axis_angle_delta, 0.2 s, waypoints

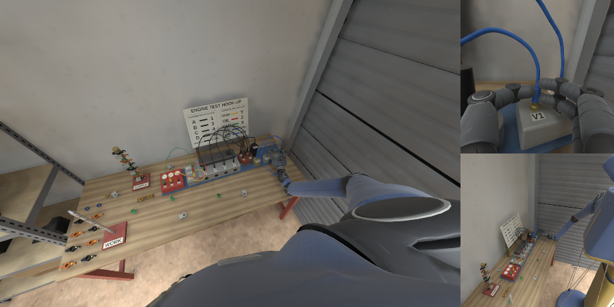R 806 -662 89, 94 -34 1, -34 -94 7, 4, tips 0 -15 157, 15 11 160, -15 13 160. Base. Camera 129 -35 1011, 62 -21 -75, -33 -94 0

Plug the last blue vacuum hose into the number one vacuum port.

position: 0.1 0.0 0.0; rotation: 0.92 -0.39 0.00 0.2; gripper: 0.0; thumb: 0.0 1.4 -0.8; index: 0.0 -1.2 -0.7; middle: 0.0 -1.3 -0.7
